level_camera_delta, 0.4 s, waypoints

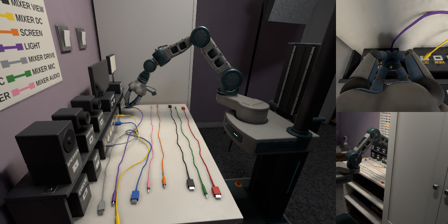R -228 362 936, -52 86 -2, -57 -36 -74, 0, tips 0 -11 159, 12 0 159, 0 8 158, -9 0 159. Base. Camera 430, 0 40 92, 100 -1 0

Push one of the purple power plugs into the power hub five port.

R486500499500500500500t500522487i469500480m500473482r529500480 B500500500
